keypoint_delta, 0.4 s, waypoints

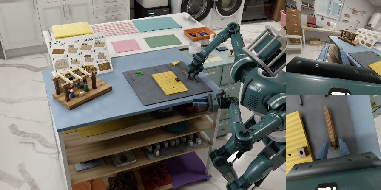R 346 1193 2046, -15 90 41, 95 1 33, 35. L 289 1039 1501, -100 0 5, 5 1 100, 30. Base. Camera 1225, 0 55 83, 100 0 0

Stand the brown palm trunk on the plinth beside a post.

R500500500533500511467499489 L500500500 B500500500
